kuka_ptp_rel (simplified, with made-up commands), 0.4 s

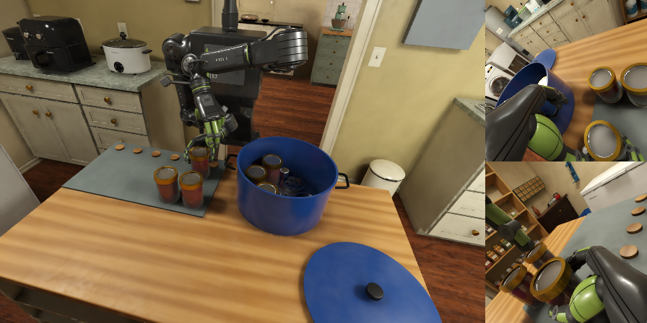R joints -6 -2 -56 111 -79 -84 148, 392 -17 75, 92 23 -31, 24 -97 -1, 61, tips 16 9 125, 24 85 126, 6 85 125, -10 43 56, -22 42 51. L joints 108 7 -104 111 81 -103 140, 406 18 183, -1 2 -100, -76 -65 -1, 83, tips 15 2 125, 23 -96 126, 6 -95 126, -10 -40 65, -21 -39 59. Torso joints 465. Base. Camera 1049 237 596, -79 -12 -60, -18 98 5

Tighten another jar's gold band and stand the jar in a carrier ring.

R: PTP_REL {A1 0.03, A2 0.01, A3 0.05, A4 -0.12, A5 0.05, A6 0.04, A7 0.10}
R: GRIP(46.3)
R: SET_thumb({thumb_x -1.8, thumb_y -12.6, thumb_z 4.1})
R: SET_index({index_x 0.3, index_y 6.8, index_z 0.9})
R: SET_middle({middle_x 0.9, middle_y 6.8, middle_z 2.1})
L: PTP_REL {A1 -13.56, A2 -9.64, A3 1.82, A4 -16.92, A5 2.47, A6 -10.05, A7 20.55}
L: GRIP(82.5)
